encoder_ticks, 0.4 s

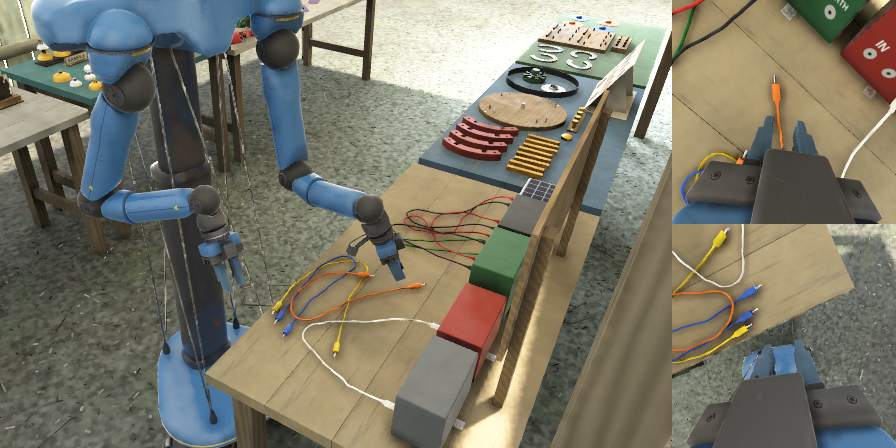R joints -28 -31 139 -11 -87 27, 309 -142 117, 40 0 -91, 0 -100 0, 30. L joints -6 6 99 -19 -89 50, 536 245 77, 30 30 -91, 73 -68 2, 30. Torso joints 773. Base. Camera 1254 -770 1079, -57 60 -57, 71 70 4
1728,1694,3634,1922,1057,2351,30,1985,2117,3179,1831,1036,2621,30,773,0,0,2048

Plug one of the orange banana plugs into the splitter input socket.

1728,1692,3635,1922,1058,2351,30,2046,2196,3077,1811,1016,2705,30,773,0,0,2048
